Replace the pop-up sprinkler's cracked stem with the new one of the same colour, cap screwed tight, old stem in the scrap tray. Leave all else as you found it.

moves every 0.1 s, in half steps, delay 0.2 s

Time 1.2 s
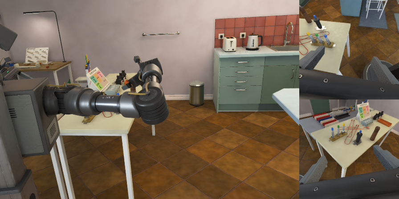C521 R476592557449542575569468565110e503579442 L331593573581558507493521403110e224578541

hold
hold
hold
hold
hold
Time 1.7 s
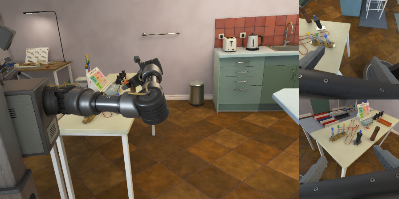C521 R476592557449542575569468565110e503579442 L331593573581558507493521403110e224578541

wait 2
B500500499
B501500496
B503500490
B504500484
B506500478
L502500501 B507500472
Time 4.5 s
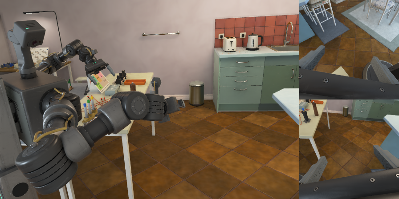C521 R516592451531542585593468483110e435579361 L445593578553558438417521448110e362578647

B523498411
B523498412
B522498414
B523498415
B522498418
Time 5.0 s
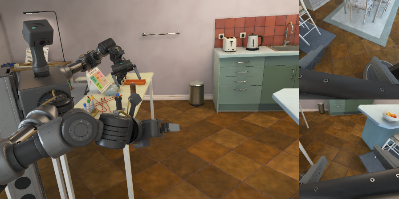C521 R506592413556542571583468454110e400579353 L478593556531558424405521477110e421578648

B521498421
B520498424
B519498427
B518498430
B517498435
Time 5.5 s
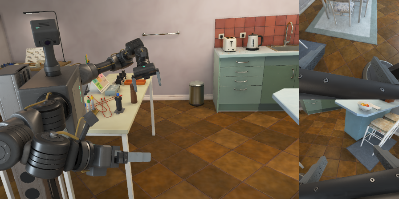C521 R486592382574542552566468432110e368579355 L501593527508558419402521506110e472578632

B516498440
L500498502 B515498444
R502500500 B514498449
B512498453
B511498458
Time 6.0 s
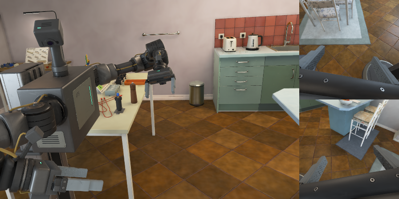C521 R465592363584542534549468419110e345579363 L512593501489558419406521528110e507578611

L500500502 B509499463
R500498502 B508499470
B506499474
B505499479
B504499485
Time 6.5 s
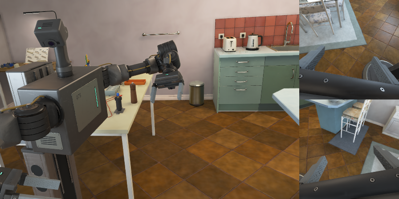C521 R451592354588542522537468413110e333579370 L516593485478558421411521540110e524578595

R502500502 L498500502 B502499491
R502500502 B501499497
B503499502
B507499508
B512499516
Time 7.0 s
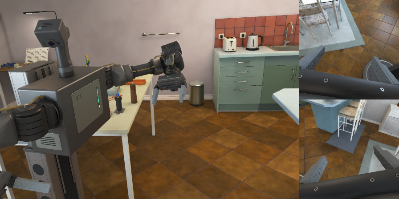C521 R447592353589542519534468412110e331579371 L517593480476558422412521543110e528578592

B518499524
R506500500 L504502502 B523500532
B527500540
B531501548
R502500502 L502500502 B535501553
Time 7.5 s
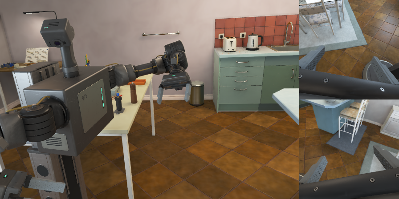C521 R463592353588542523539468414110e349579364 L526593484480558421410521539110e532578597

B540502559
B544503563
B548504568
R504500503 B552504571
B556505572
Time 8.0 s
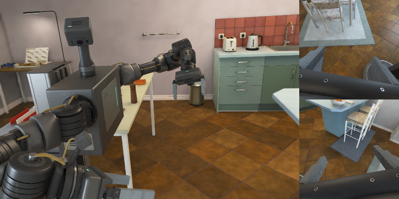C521 R507592360582542538553468421110e394579351 L546593500493558419405521523110e532578614

L501500502 B559505575
B561506578
B564507580
R503498503 B566507581
B569507580
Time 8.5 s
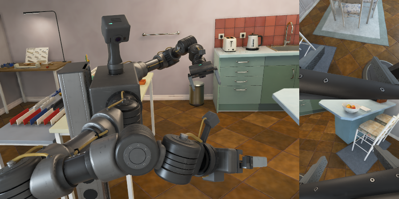C521 R569592385570542558571468437110e465579348 L571593531514558420402521498110e528578638

B571507581
R501500503 B572507583
B574508585
B575508585
B575507584
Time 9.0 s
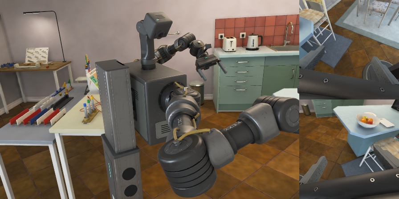C521 R626592429551542575585468459110e529579362 L589593570536558427407521471110e520578659

B576507585
B575507586
B576508588
B575507586
B575507584
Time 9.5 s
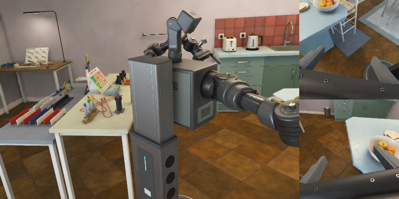C521 R680592507522542588594468492110e619579416 L596593625559558444423521440110e497578686

B574507583
B572507582
B569506578
B568506574
B566505572
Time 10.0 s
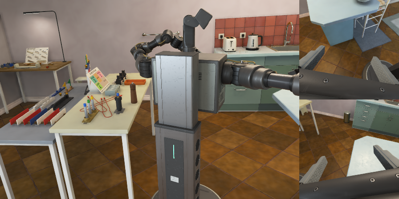C521 R702592590493542590592468523110e673579483 L584593675574558466446521419110e472578701

B564505570
B561504566
B558504563
R498498496 B554503559
B550503555
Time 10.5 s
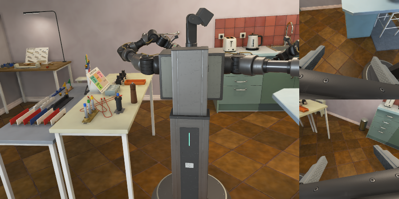C521 R699592664468542585582468547110e700579551 L562593713581558488470521407110e448578707

B548503551
B544502547
B541502542
R499498497 L501500498 B536501536
B532501532
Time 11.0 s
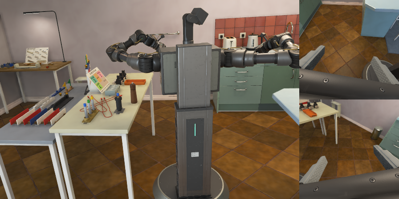C521 R683592717451542576570468563110e708579605 L539593736582558505491521403110e429578706

B527500527
B523500524
R502500496 B519500518
B514500515
L503498499 B509500510
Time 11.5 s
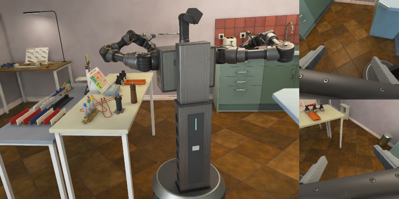C521 R669592745442542570563468571110e707579635 L524593748580558514502521402110e419578706

B504500505
L502498496
hold
hold
hold
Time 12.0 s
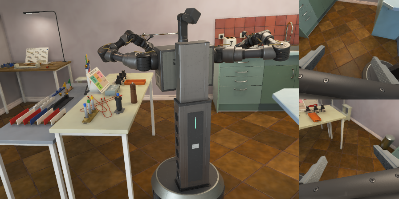C521 R667592750441542569561468572110e707579639 L521593750580558516504521402110e418578707

hold
hold
hold
hold
B500500503
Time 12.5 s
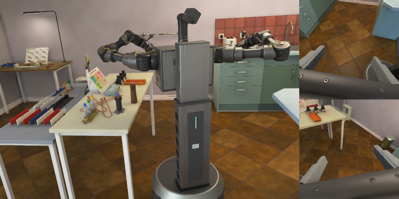C521 R666592751441542569561468572110e707579640 L521593750580558516505521402110e418578706

B499500509
B498500518
B497500528
R497498501 B497500537
L497500498 B496500546
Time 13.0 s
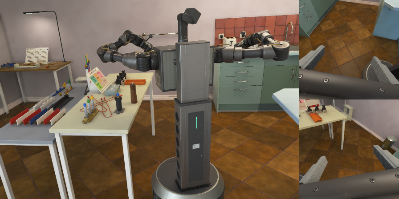C521 R663592754439542567558468574110e707579646 L518593748579558519508521403110e415578699

B495500553
B494500560
R498500499 B494500567
B493500572
L497500500 B492500577
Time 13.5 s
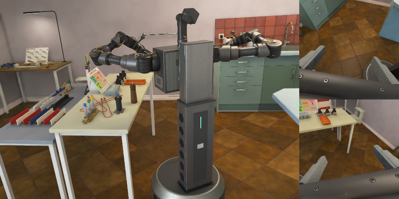C521 R641592769427542554544468584110e704579673 L499593737575558533525521406110e407578668

B492499581
B492499585
R499498498 B492499586
B491499588
B491499588
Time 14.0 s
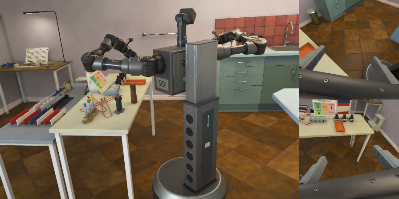C521 R603592784415542532519468593110e690579710 L476593713562558553551521416110e407578620

B492499587
B492499584
B492499581
B492500577
B493500573
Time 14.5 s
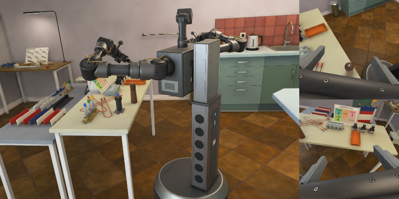C521 R559592787409542504490468594110e665579743 L459593681543558569574521436110e422578571

B494500567
B494500561
L500500502 B495500553
R502500500 B495500545
B496500538
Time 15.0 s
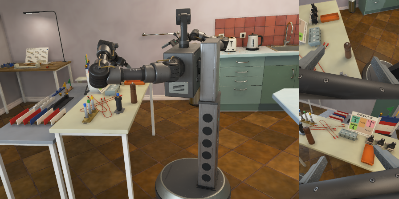C521 R524592780411542482467468589110e639579762 L453593653525558578587521456110e443578539

R502500502 B497500529
R502500502 B498500520
L500500502 B499500510
R502500502
hold
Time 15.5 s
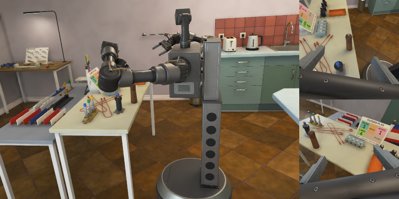C521 R510592774414542472457468584110e628579768 L453593639516558580592521466110e454578527

R502500500 L500500502
hold
hold
hold
E507501
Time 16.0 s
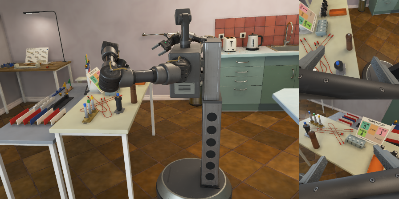C521 R510592774414542472457468584110e628579767 L453593640516558580592521466110e454578528

E528505
E560510
E595515
E623519
E641521
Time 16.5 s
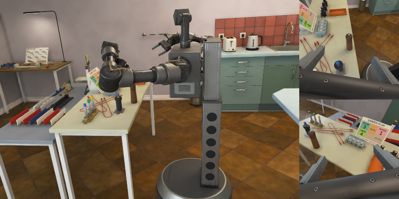C521 R510592774414542472457468584110e628579767 L453593640516558580592521466110e454578528

E645522
E635520
E613517
E580512
hold
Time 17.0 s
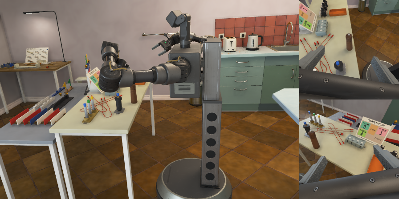C521 R510592774414542472457468584110e628579767 L453593640516558580592521466110e454578528

hold
hold
hold
hold
hold
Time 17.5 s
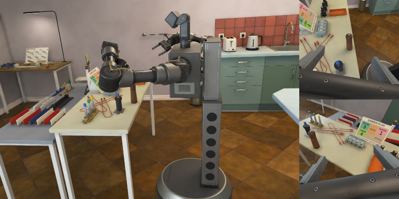C521 R510592774414542472457468584110e628579767 L453593640516558580592521466110e454578528

hold
L499506503495506504500
L496516506491512509495
L493528512483522515500
L489538518476530520491
L486542522472536524500
L485546520471538527496
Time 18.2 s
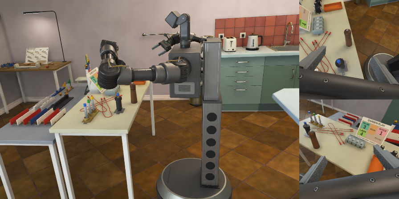C521 R510592774414542472457468584110e628579767 L452598642521568571583525451101e451573536

L485546520471538527500e492430583
L484544518471538527496e499422589
L482544517469540528500e508416593
L480544518469540528496e515420599
L481544520470538530500e521428603
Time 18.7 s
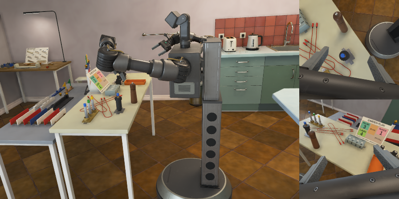C521 R510592774414542472457468584110e628579767 L448610647523588542554524419093e449555558

L480542518471538527497e527438605
L479540516472536526500e528452604
L481538516474534525497e530464597
L483542515477530522500e525482587
L484548514480526518500
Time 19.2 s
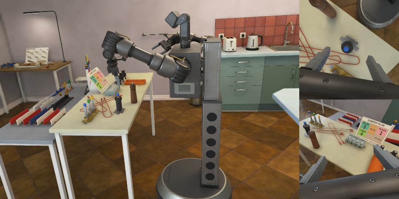C521 R510592774414542472457468584110e628579767 L443621652509599512519510402083e455541585

L489552510486518513500
L495548504493508508500
L497532499
L499512498
hold
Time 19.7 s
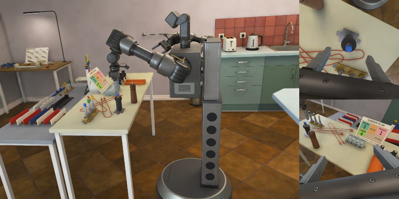C521 R510592774414542472457468584110e628579767 L440632654500600500505500400083e457544597

hold
L501516502500502500494
L501534502500502500484
L503556501
L501564502500500500480
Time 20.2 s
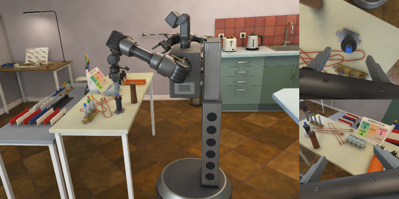C521 R510592774414542472457468584110e628579767 L440636654500600500504500400083e456546597

L501566502
L500558500501500502477
L500548500
L500538500
L500522500
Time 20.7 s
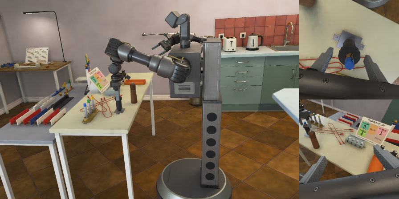C521 R510592774414542472457468584110e628579767 L440651655500600500505500400060e453556599

hold
hold
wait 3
L499498498
hold
hold
